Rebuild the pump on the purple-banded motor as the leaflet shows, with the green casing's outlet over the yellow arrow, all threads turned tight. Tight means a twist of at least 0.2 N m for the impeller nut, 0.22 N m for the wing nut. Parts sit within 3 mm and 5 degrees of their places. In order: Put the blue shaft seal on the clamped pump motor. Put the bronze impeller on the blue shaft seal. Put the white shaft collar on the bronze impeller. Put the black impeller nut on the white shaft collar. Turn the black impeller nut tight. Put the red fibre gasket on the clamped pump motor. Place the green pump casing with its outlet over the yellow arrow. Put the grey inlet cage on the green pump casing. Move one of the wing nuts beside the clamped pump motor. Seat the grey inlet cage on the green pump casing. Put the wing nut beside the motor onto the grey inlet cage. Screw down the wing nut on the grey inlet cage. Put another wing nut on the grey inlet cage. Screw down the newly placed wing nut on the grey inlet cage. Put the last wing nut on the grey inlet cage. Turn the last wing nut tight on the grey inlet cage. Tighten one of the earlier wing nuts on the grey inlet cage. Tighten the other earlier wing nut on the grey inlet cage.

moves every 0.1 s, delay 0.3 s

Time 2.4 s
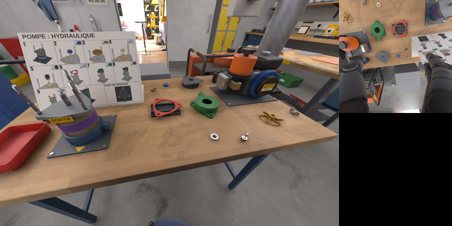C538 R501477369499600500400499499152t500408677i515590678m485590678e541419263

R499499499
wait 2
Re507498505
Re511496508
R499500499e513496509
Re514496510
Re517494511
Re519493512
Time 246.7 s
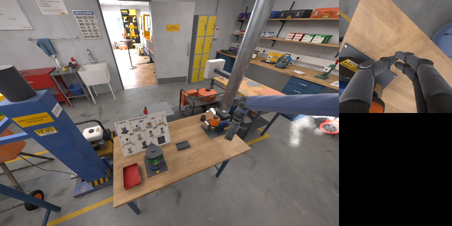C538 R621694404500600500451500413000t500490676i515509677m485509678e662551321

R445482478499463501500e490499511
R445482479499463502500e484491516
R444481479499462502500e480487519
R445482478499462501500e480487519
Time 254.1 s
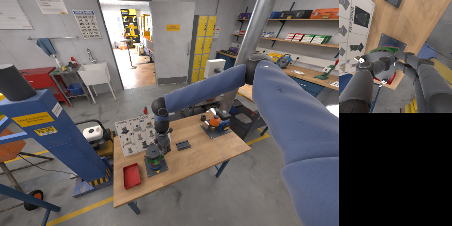C538 R485665355496600505566507425002t500487676i515511677m485512678e586539366

Rt500492500
Rt500499500
Rt500502501
Rt500502501
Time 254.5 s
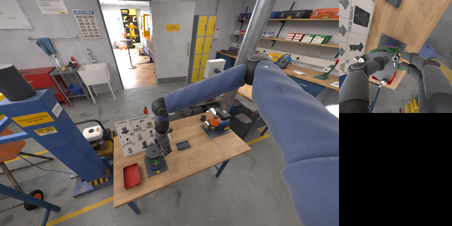C538 R485666355496600505567507426030t500471676i515523677m485524678e586539366

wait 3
R508500500497501497500
R517500500495501495500e507496498
R519500496e511496496
R516499491
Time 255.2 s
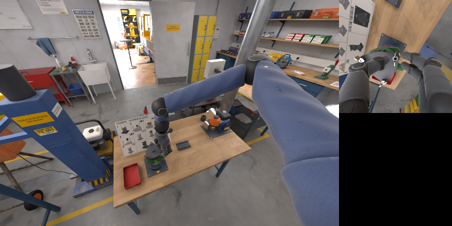C538 R485666355496600505567506426030t500473677i515525678m485525678e586539366

R511500484
R505499480t500503499
R496500480
R488500483t500504498
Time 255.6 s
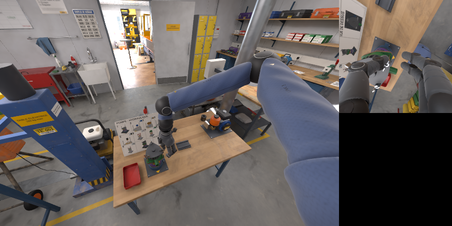C538 R493665353500600501566501425032t500470678i515525678m485525678e590537365

R482500488
R479499495
R480499503t500499501
R483500511t500497501
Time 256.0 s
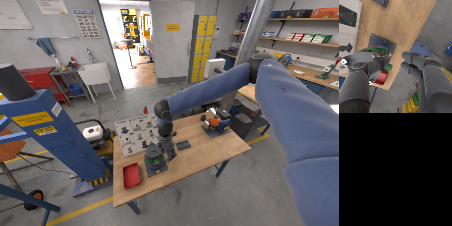C538 R491665346500600501566501425028t500475676i515525678m485525678e587537366

R490500516t500496502
R497500519500499500500t500494502
R506499517t500494502e511497498
R513499513t500495501
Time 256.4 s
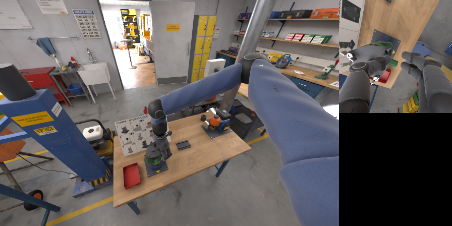C538 R485665348500600501566500425025t500478675i515525678m485525678e581538367

R517499506t500497501
R518500497
R515499490t500501500
R510499484t500503499
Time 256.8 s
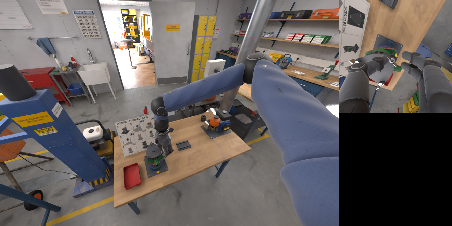C538 R488666355500600500567500426032t500470677i515525678m485525678e584538366

R503499481t500505499
R495499480t500506498
R486499483t500506498
R480500488t500504499
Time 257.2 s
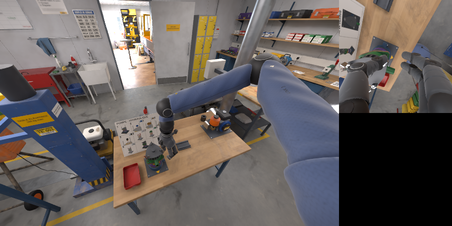C538 R494666351500600501567501425035t500468678i515525678m485525678e590538365

R478500497e482500504
R479499504
R484499512t500497501
R491499517t500495501
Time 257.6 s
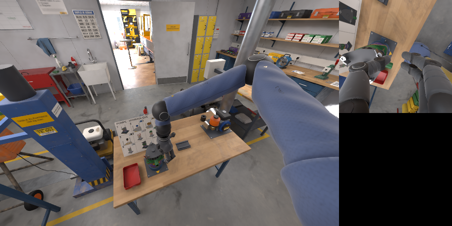C538 R489666345500600501566500425026t500476675i515525678m485525678e585539366

R500500518t500494502
R507499516t500494502
R514499512
R518499505
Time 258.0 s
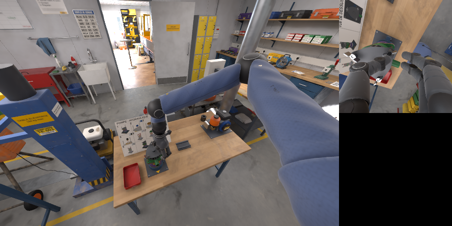C538 R484666351500600500567500425027t500476676i515525678m485525678e580538367

R517499495
R515499488
R509499483t500503499
R502499481t500504499e502500500
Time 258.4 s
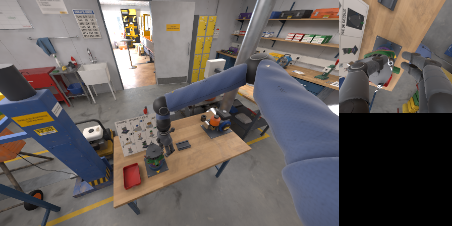C538 R491666355500600500567500425033t500469678i515525678m485525678e587538366

R493500481t500505498e491500502
R485500483t500506498
R479499488
R479499497t500501500
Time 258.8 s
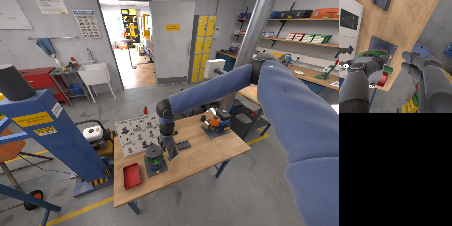C538 R494667349500600501566501425033t500469677i515525678m485525678e590539365

R482500506
R486500513t500496502
R493499517t500495502
R500499519t500495502
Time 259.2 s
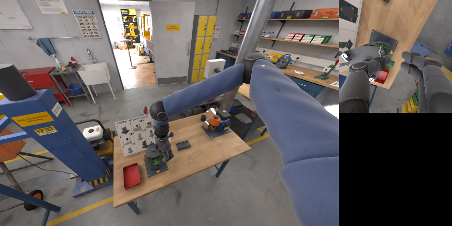C538 R487666346500600501567500425026t500477675i515525678m485525678e583538367

R508499516t500496501
R515499511t500497501
R518499502
R518499494e519498496
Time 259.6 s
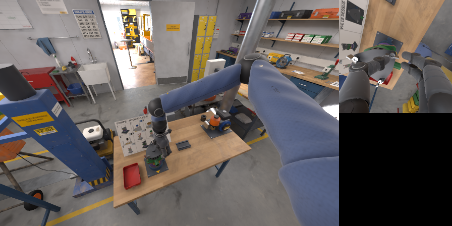C538 R485666353500600500567500426030t500473677i515525678m485525678e581539367

R514499488t500502499e514498497
R508500483e508501498
R500500480t500505498e501503500
R493499481t500505498e494502502
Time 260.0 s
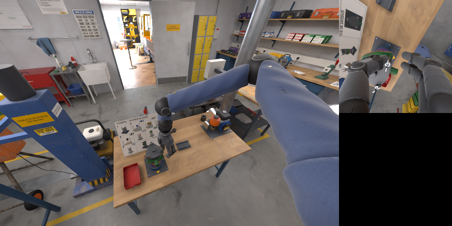C538 R492667354500600501567501425034t500469678i515525678m485525678e589539365

R484498484t500505498
R479498489t500503499
R478499498t500500501
R481500507t500498501
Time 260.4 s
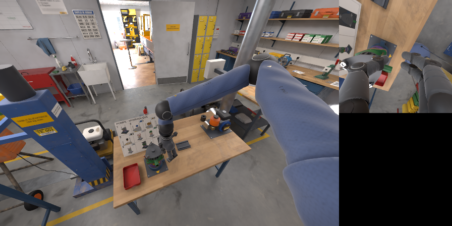C538 R492667346500600501566501425030t500473676i515525678m485525678e588539365

R487500514t500496502
R494500517t500495502
R502499518t500494502
R508499515t500495501
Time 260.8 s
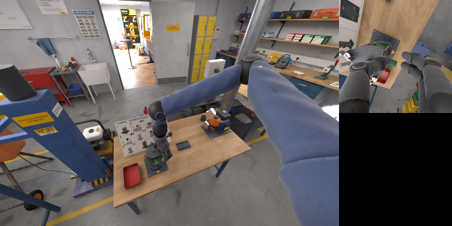C538 R485667348500600501567500425026t500477675i515525678m485525678e581539368

R507499509t500496501
hold
hold
Rt500502499
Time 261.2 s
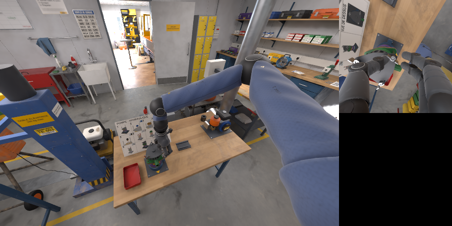C538 R487667354500600500567500426032t500471677i515525678m485525678e583539367

R499498499i500497500m500496500
R498490498500502500500t500503499i500496500m500495500
R495481497500505500500t500502499m500495500
R488478496500513500500i500496500m500495500e492487499
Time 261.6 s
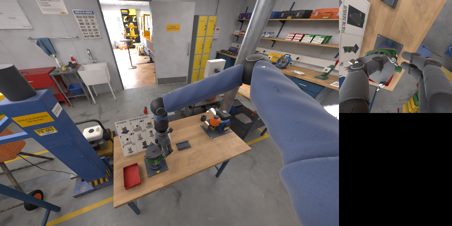C538 R487667355500600501567500426033t500470677i515525678m485525678e584539367

R481481494500520500500i500496501m500495500e482480500
R481489494500518500500e479478500
R486494496500513500500t500502500i500500499m500499500e486486500
R493498498500507500500t500508498i500497498m500496498
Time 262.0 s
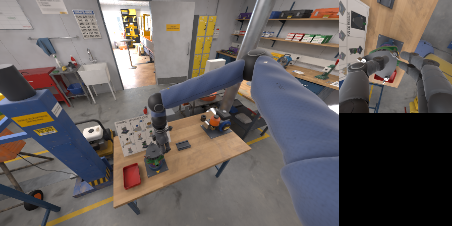C538 R483660354500600501556501417025t500472676i515520678m485519678e582534366

Rt500507500i500498500m500499500
Rt500504501m500500501
Rt500502501
R498499498t500501500m500499500
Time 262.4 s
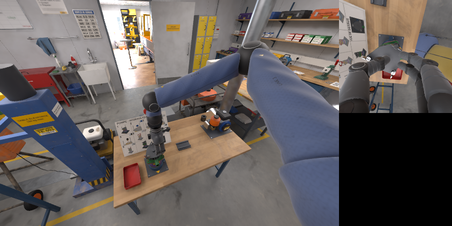C538 R479658353500600501541501409017t500477676i515517677m485515677e576528366

Rt500506498i500495498m500495498
Rt500503500i500500501m500501500
Rt500502499i500498499m500499499
Rt500499501i500502501m500503501
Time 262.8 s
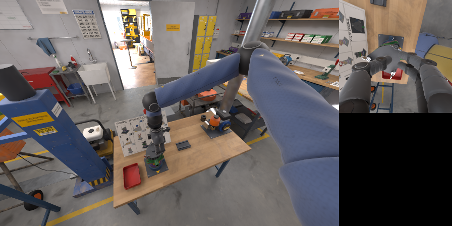C538 R479658353500600501541501409014t500480676i515516678m485516678e575529366

hold
R500500499
R504503501m500501500
R508506502
R509509503
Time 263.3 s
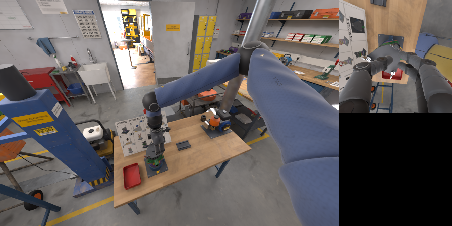C538 R479658353500600501541501409011t500482676i515516678m485516678e575529366

R507510502
R503511500
R500511499
R498510498
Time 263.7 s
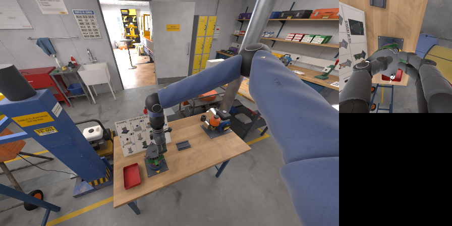C538 R482661354500600501541501409012t500482677i515516678m485517678e579531366

R498508499500500500500
R499504499
hold
R499499499
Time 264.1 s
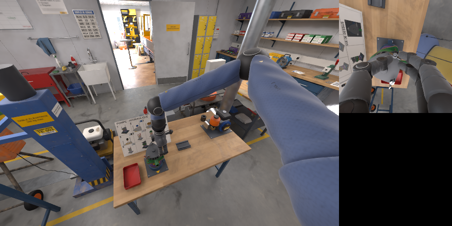C538 R483666354500600500541500409012t500482677i515516678m485517678e579535367

hold
hold
hold
R499499500500515500500
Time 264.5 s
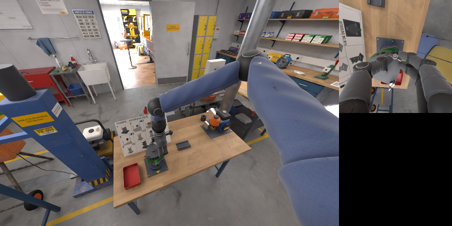C538 R483667354500600500541500409012t500482677i515516678m485517678e579536367

R498499501500529500500e503506500
R499499501500534500500
R499499501500535499500
R499499501500535499500
R500499501500534500500
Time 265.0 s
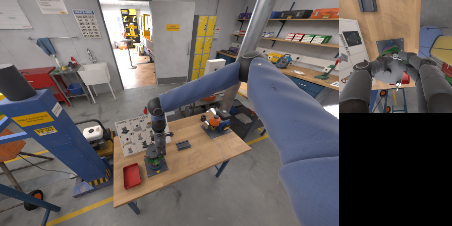C538 R483667355500600500515500401012t500482677i515516678m485517678e579537367

R500499501500534500500t500501500e508509500
R500499500500533500500
R500499499500520500500
R500499499500507500500i500501499
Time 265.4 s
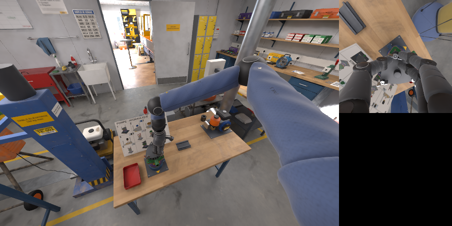C538 R483667356500600500463500407013t500482677i515516678m485517678e581541367

hold
R499499498
R499499498500502499500
R500499499500516499500e497487500
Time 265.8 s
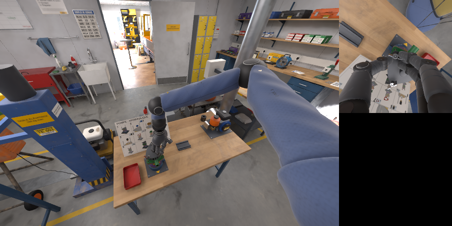C538 R483668356499600500441499419012t500482677i515517678m485517678e582544367

R500499499500530500500i500499500e498484499
R501499499500537500500
R502499499500539500500
R502499499500539500500e507510499
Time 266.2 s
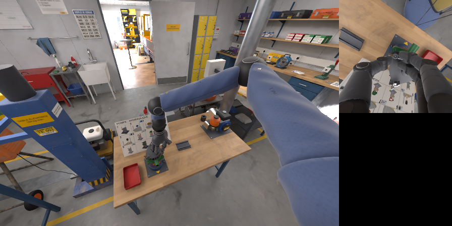C538 R483668356500600500429500430013t500482677i515518678m485517678e581542367

R501499499500536500500i500499500
R500499498500523500500
R499499498500509500500t500501499
Ri500499500
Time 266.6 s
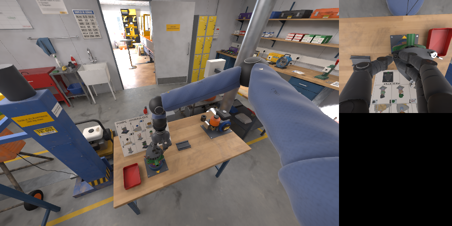C538 R484667357500600500402500479013t500482677i515517678m485517678e583541367

hold
R499499498500500499500
R499499498500494499500
R498496497500487500500
R497485498500483500500e501485499
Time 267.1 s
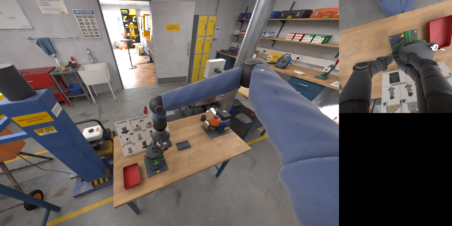C538 R484667357499600500400499492013t500481676i515517678m485517678e584543367

R495474499500479500500i500499500e494466497
R488476503500471500500t500501500e486467498
R480487507500463500500e480480500
R477494510500459500500t500499501e477487501
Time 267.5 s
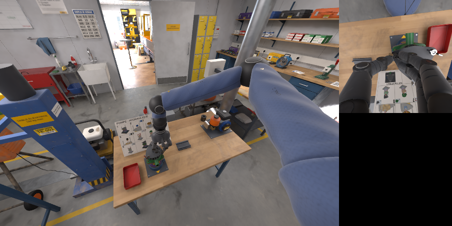C538 R484665357500600500403500476012t500482676i515517678m485517678e583540366

R476498511500458500500
R477498511500457500500
R478499510501457500500
R477498509501456500500e474488500
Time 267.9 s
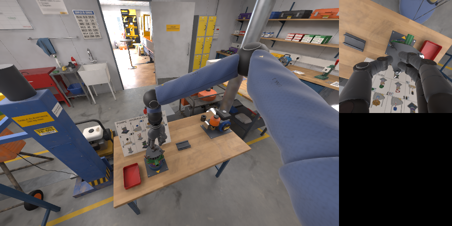C538 R477658360500600500428500431012t500482676i515516678m485517678e574529367

R477498509500457500500e474487499
R478498509500461501500e477489498
R481499507500467501500
R487498505501476500500
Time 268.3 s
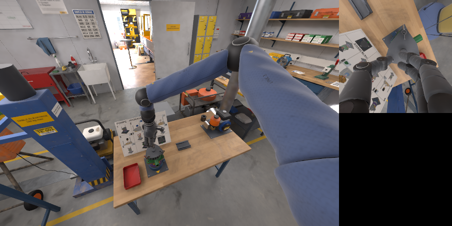C538 R468658364500600500485500401012t500482677i515516678m485517678e563524366

R492499503501484500500
hold
R498499499500498500500
hold
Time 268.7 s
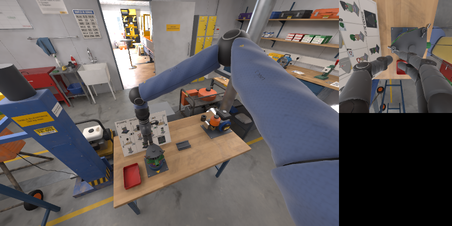C538 R460658368501600500534500406012t500482677i515516678m485517678e554520366

hold
hold
hold
hold
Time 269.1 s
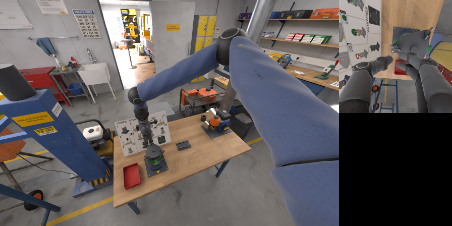C538 R459658369500600500541500409012t500482677i515516678m485517678e553519365

R504502501
R508506504
R508509503500500501500
R505510502
R502510501
R499510500
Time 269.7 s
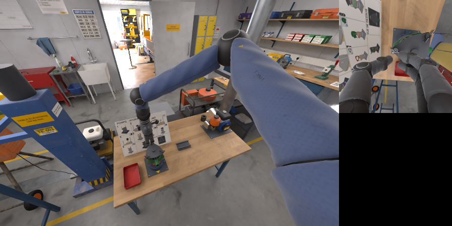C538 R462660370500600500541500409012t500482677i515516678m485517678e555520366

R498510499
R499508498
R499504498i500501500
hold
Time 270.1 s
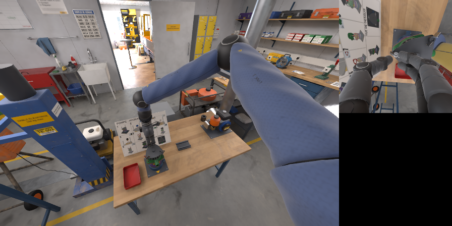C538 R462665371500600500541500409012t500482677i515516678m485517678e556524367

hold
R498499500500514500500e501505501
R498499501500529500500
R498499501500534500500
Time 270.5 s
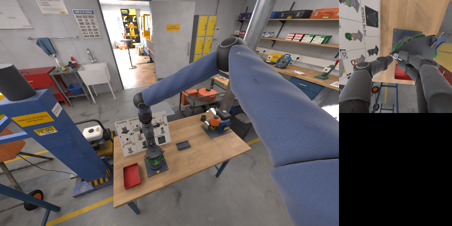C538 R462667370500600500541500409013t500482677i515517678m485517678e555526367

R498499501500535500500
R498499501500536500500i500499500e503513502
R498499501500536500500t500501499
R498499500500535500500
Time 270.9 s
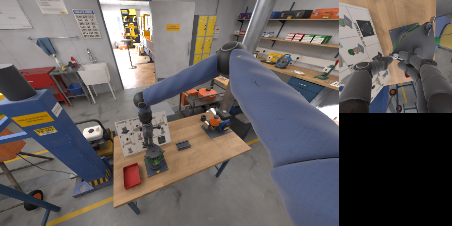C538 R462667371499600500502500400013t500481677i515517678m485517678e557529368

R498499500500533500500
R498499500500521500500
Rt500503499
hold
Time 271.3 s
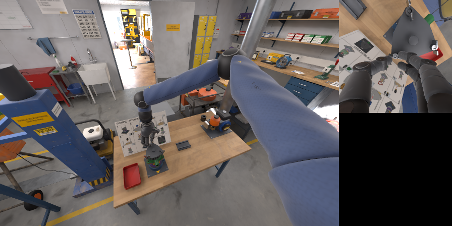C538 R463667372499600500452500412014t500480677i515516678m485517678e560535369

Ri500501500
R498499499500503500500
R498499500500515500500t500504499
R498499500500527500500e503509501
R499499500500532500500t500504499
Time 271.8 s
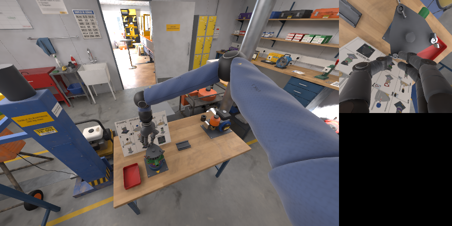C538 R463667372499600500442500418013t500480677i515516678m485517678e561537369

R499499500500531500500t500504499
R498499499500520500500i500501500
Rt500505499
hold
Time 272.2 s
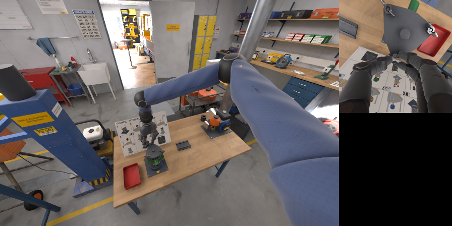C538 R463667373499600500420500440013t500481677i515516678m485517678e562540369

hold
R497499498500495500500
R497496498500487500500t500505498
R496485497500483500500t500505498
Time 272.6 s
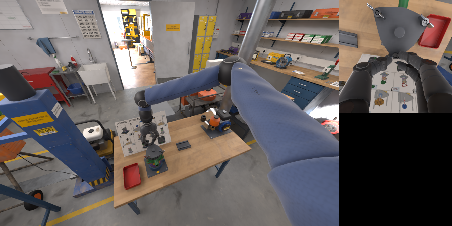C538 R463667373500600500411500454013t500481677i515516678m485517678e563542369

R497474495500480500500
R499477489500472500500t500501499e499474496
R499487484500464500500t500497501
R499495481500459500500
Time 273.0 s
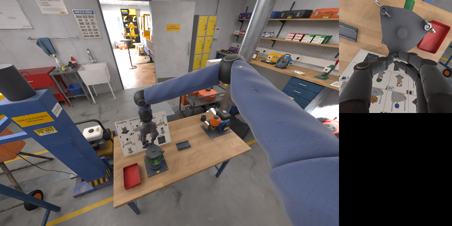C538 R463665372500600500420500440010t500484676i515517678m485517678e562539369

R498498481500457500500t500497501i500499500
R499499481500456500500e494487498
R499499481500456500500e492484497
R499499481500457500500
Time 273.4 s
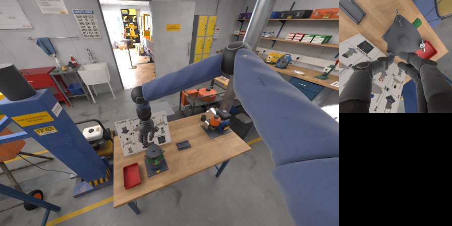C538 R463658367500600500460500408011t500483676i515517678m485517678e561528368

R498499480500457500500
R499498480500457500500
R499498480500456500500e491485496
R499499480499456500500e490486496
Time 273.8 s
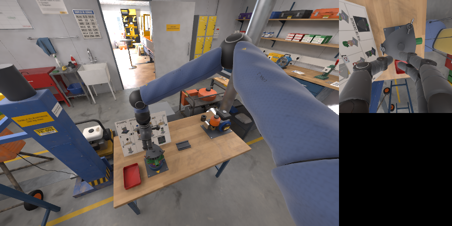C538 R463658359500600501525501403012t500482676i515516678m485517678e557522366

R498499480499456499500e489486496
R498499480500456500500e490488496
R499499481500458500500e491488496
R499498483500461500500
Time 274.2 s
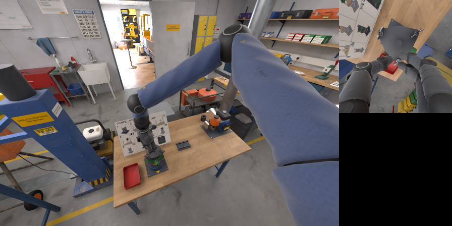C538 R463658351500600501579501439012t500482676i515516678m485517678e553516365

R499499485500466500500
R499499488499475500500
R499499493499485500500
R499499497500493500500
